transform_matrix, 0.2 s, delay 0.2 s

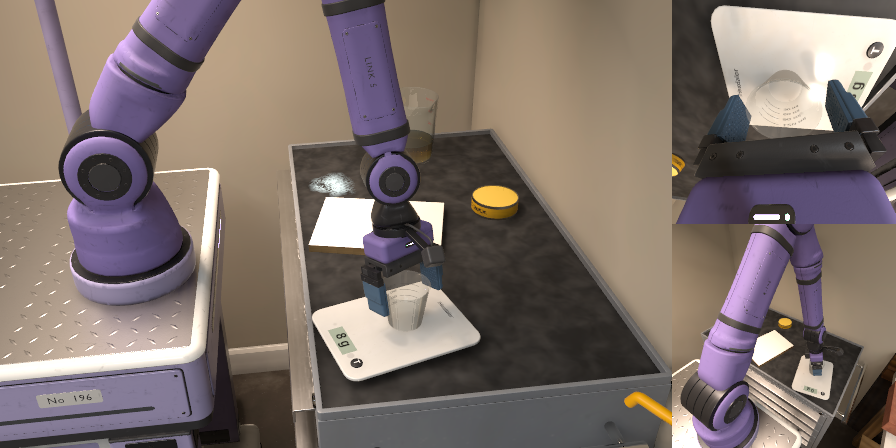R 646 -189 75, 10 -18 -98, -87 -49 1, 94. Camera 479 -1017 714, 7 85 -52, 99 -10 -4
matrix: 0.484 -0.869 0.099 0.646 -0.849 -0.494 -0.185 -0.189 0.210 0.006 -0.978 0.075; gripper: 0.094

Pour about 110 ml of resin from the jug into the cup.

matrix: 0.485 -0.869 0.099 0.650 -0.849 -0.495 -0.185 -0.150 0.210 0.006 -0.978 0.133
